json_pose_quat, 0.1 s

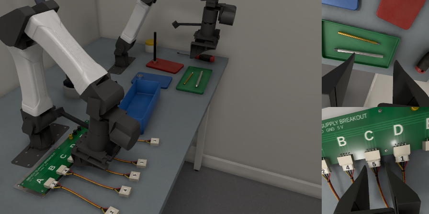R 221 -347 26, -24 0 -97, 6 100 -1, 35. L 398 297 114, -5 4 -100, 0 100 4, 75. Camera 587 -824 579, -23 80 -55, 96 30 2
{"right": {"position": [0.221, -0.347, 0.026], "rotation": [0.120, -0.028, -0.992, 0.002], "gripper": 0.035}, "left": {"position": [0.398, 0.297, 0.114], "rotation": [0.025, 0.003, -0.999, -0.021], "gripper": 0.075}}

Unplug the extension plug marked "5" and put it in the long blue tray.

{"right": {"position": [0.218, -0.347, 0.027], "rotation": [0.117, -0.029, -0.993, 0.003]}}
